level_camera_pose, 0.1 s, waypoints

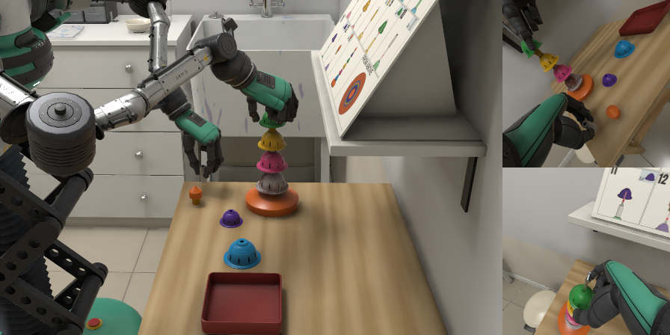R 41 441 1105, 2 90 44, 100 0 -5, 36, tips 15 12 124, 15 82 125, 7 44 75, -10 40 66, -22 39 59. L -118 596 1170, 1 100 1, -92 0 38, 8, tips 15 -35 125, 24 -59 125, 6 -57 125, -10 -43 56, -22 -42 51. Base. Camera 653, -1 45 89, 100 1 0
R510610526502590544600500495036t500500500i500500500m500500500r500500500l500500500 L470649543501600501408500538008t500500500i500500500m500500500r500500500l500500500 B500500500

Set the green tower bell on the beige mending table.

R510610526502590544600500496036i500499500r500500499l501500499 L470653543501600501407501538000t501489496i499507498m501505499l501501500
